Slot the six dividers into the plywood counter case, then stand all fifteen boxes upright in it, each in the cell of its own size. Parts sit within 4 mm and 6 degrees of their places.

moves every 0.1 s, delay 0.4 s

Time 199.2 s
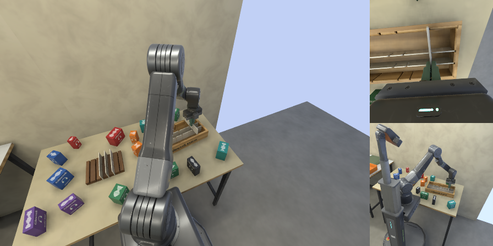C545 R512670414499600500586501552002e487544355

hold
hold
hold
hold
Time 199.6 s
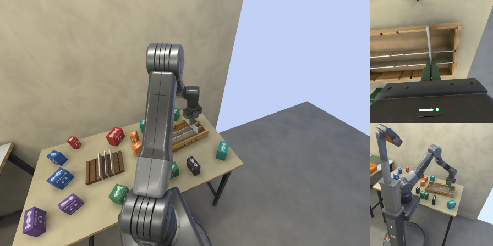C545 R512668414500600499586501552002e487544354

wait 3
R500501499
R499502499
R499502499
R499502499
R499501499
hold
R500500499
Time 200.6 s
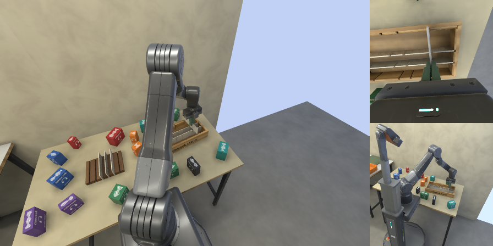C545 R512669414500600499586501552002e487544354

R501500499
hold
R500500498
R499500499
R499500501
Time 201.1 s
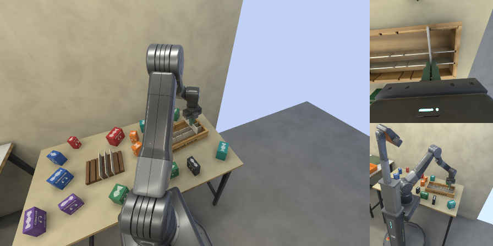C545 R512670414500600500585501552002e487544355

R499501500
R498502499
R498503499500501500500
R499504500
hold
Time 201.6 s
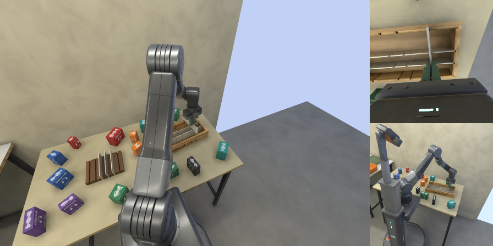C545 R512670414500600499585501552002e487545355

hold
hold
R499499500
R499496500
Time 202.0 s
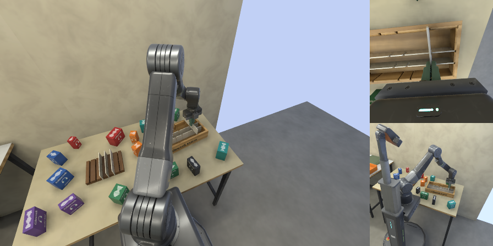C545 R512670414499600501586501552002e487545355

R499493499
R500492497
R501494497
hold
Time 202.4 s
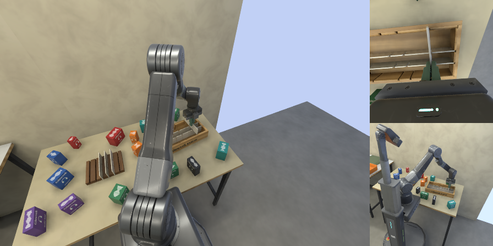C545 R512670414499600499586501551002e487545354

hold
hold
hold
hold
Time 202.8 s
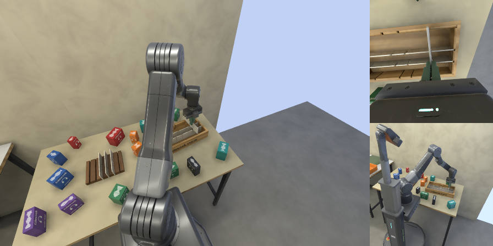C545 R512668414499600499586501551002e487543353

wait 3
R499502498
R499505499
R499505499
R499503499
hold
R501500499
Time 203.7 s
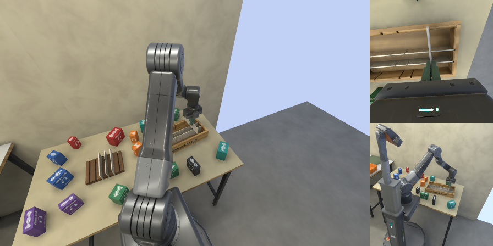C545 R512669414500600499586501551002e487544354

R500500499
R499501498
R499502498
R499502499
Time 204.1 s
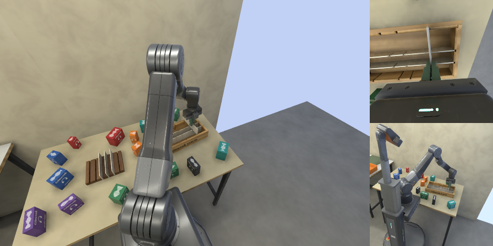C545 R512670414500600499586501551002e487545354

R499501499
hold
hold
R500505499
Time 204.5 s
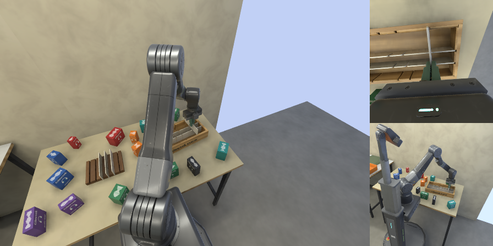C545 R512671414500600499586501551002e487545355

R500512499
R500516499
R499517498
R499515498
R500514499
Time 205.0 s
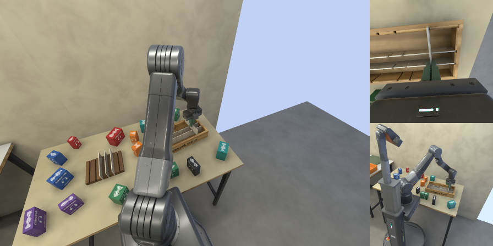C545 R512673414500600499586501551002e488547356

R500509499
R499505499
R499502499
hold
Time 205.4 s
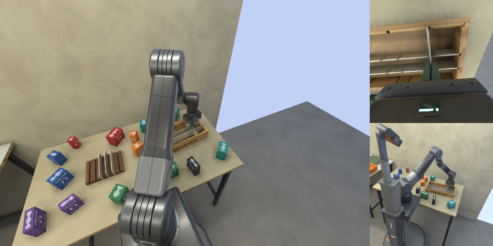C545 R512681414500600499586501551002e488551359

hold
R500499498500500500514
hold
hold
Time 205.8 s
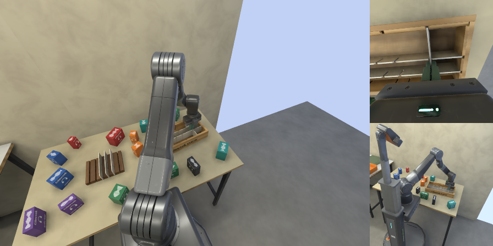C545 R512682414499600500586501551002e488552360

hold
hold
hold
R499494499
R499485499
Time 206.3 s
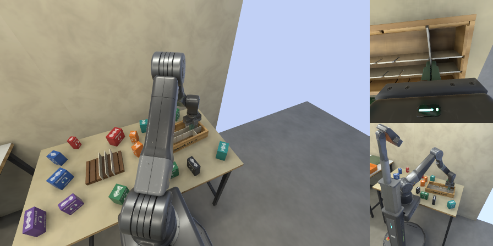C545 R512682414499600500586501551008e488552360

R498471498
R497457497500500500503
R486454491
R469462482
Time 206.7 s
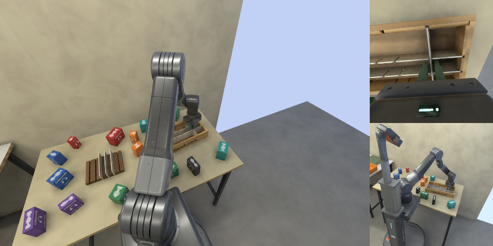C545 R512681413499600499586501551016e488550359

R454475475500501500500
R448488471500502500500
R446497470500502500500
R446499470
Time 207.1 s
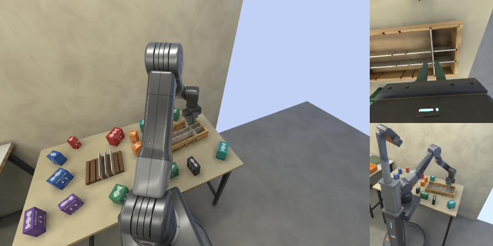C545 R508664411499600500586501551019e483538349

R445499469500502500500
R445499469
R446499469500502501500
R446500469500502501500
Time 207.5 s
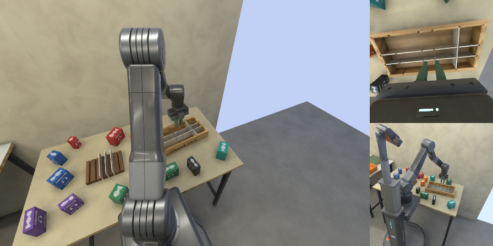C545 R486660399500600500587500549019e471530339

R446500469
R445499470500502500500
R446499470
R446499470500502501500
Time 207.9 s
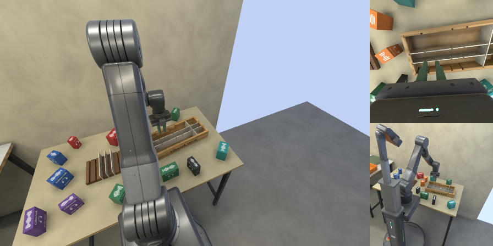C545 R463660387500600500588500547019e459525331

R446499470
R446499470500502501500
R446501470
R446503470499502500500
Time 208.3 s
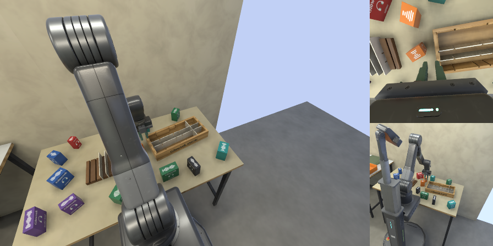C545 R439660374501600500589499545019e447523322

R451511473
R459524478500501501500
R472530485
R487527493
